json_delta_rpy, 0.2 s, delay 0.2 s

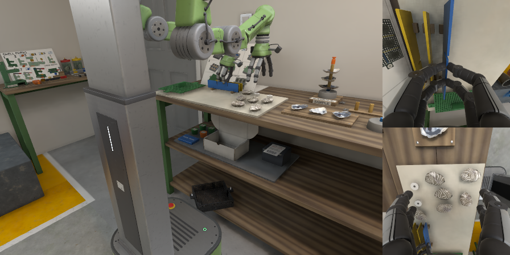R 519 -178 949, 0 0 -100, -100 0 0, 126, tips 18 -74 147, 18 74 147, -18 74 147, -18 -74 147. L 621 116 877, -14 25 -96, -99 -3 14, 0, tips 19 7 145, 18 -6 145, -18 -5 144, -18 4 145. Base. Camera -483 -705 1180, 65 65 -40, 69 -72 -6

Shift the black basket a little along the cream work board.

{"left": {"position": {"x": 0.6, "y": -0.4, "z": -4.4}}}
